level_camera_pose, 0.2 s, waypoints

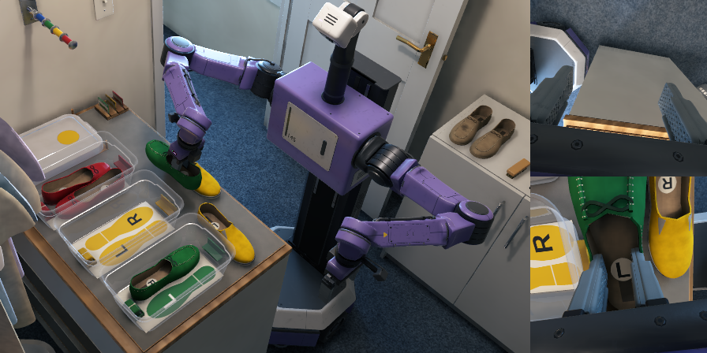R -118 1244 1211, -19 97 17, 67 1 74, 29. L 319 1224 809, 0 100 0, -71 0 -70, 94. Base. Camera 2204, 8 72 69, 99 -11 0
R471811553481597517567501574029 L580806452500600500429500430094 B500500500

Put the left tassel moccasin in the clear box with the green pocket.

R472804547479597514553500585040
